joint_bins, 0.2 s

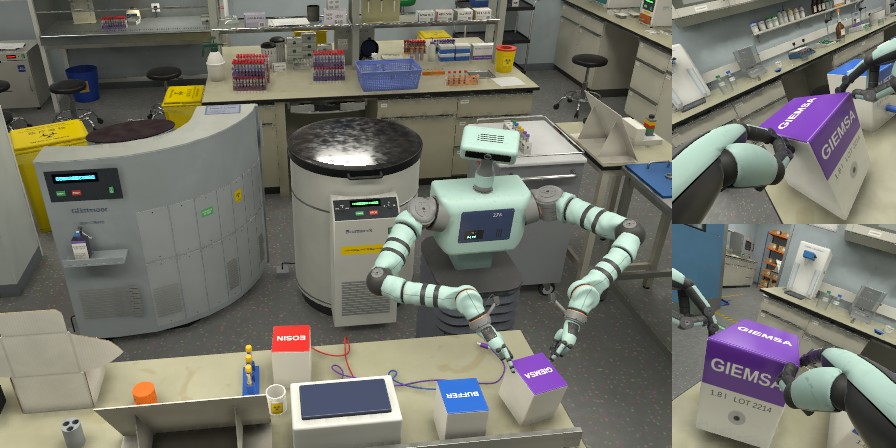R joints 58 49 -50 102 64 -65 89, 564 -86 146, 6 46 -88, 100 2 8, 0, tips 27 65 79, 11 105 94, 4 34 53. L joints 89 53 -92 95 70 -30 86, 571 54 146, -3 -46 -89, -97 21 -8, 0, tips 28 -64 80, 27 -72 106, 5 -34 54. Torso joints 285. Base. Camera 1904 -751 1427, -86 11 -50, 13 99 -1

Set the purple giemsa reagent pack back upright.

127 126 127 125 126 131 126 0 128 128 128 127 125 128 128 128 128 126 126 127 124 128 131 125 0 128 128 128 125 124 126 128 128 128 128 128 128 128
